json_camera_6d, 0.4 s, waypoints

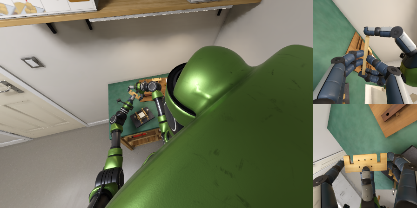R -178 -79 853, -50 33 80, 79 56 26, 98, tips 0 -57 145, 12 58 147, -12 58 147. L -185 -61 841, 19 -63 76, 58 -55 -60, 3, tips 0 11 144, 12 -9 147, -12 -9 146. Base. Head -54 57. Camera 1681, 0 -54 -84
{"right": {"position": [-0.178, -0.079, 0.853], "rotation": [0.365, -0.763, 0.534, 0.787, 0.559, 0.260], "gripper": 0.098, "thumb": [0.000, -0.057, 0.145], "index": [0.012, 0.058, 0.147], "middle": [-0.012, 0.058, 0.147]}, "left": {"position": [-0.185, -0.061, 0.841], "rotation": [-0.794, -0.550, -0.259, 0.578, -0.552, -0.602], "gripper": 0.003, "thumb": [0.000, 0.011, 0.144], "index": [0.012, -0.009, 0.147], "middle": [-0.012, -0.009, 0.146]}, "base": [0.000, 0.000, 0.000], "head": [-0.936, 1.003]}

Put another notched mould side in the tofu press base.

{"right": {"position": [-0.175, -0.081, 0.848], "rotation": [0.365, -0.763, 0.534, 0.787, 0.559, 0.260], "gripper": 0.107, "thumb": [0.000, -0.063, 0.145], "index": [0.012, 0.062, 0.147], "middle": [-0.012, 0.062, 0.147]}, "left": {"position": [-0.185, -0.061, 0.841], "rotation": [-0.791, -0.559, -0.248, 0.579, -0.554, -0.598], "gripper": 0.001, "thumb": [0.000, 0.000, 0.140], "index": [0.012, 0.001, 0.143], "middle": [-0.012, 0.000, 0.143]}, "base": [0.000, 0.000, 0.001], "head": [-0.936, 1.003]}
